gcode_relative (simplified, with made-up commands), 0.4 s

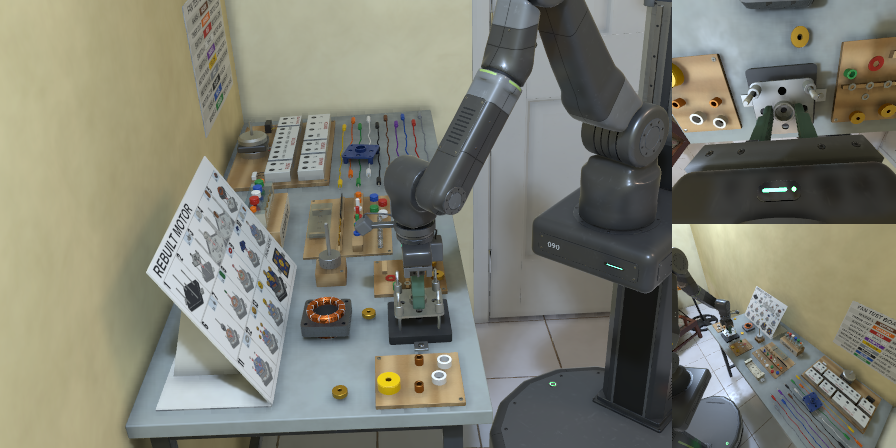R 513 -134 63, 0 0 -100, -72 -69 0, 31. Base. Camera 1355 616 826, -58 -66 -47, -71 70 -9

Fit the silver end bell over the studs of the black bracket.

G91 G1 X0.2 Y-0.4 Z-25.7 A0.0 B0.0 C0.0 S21.0
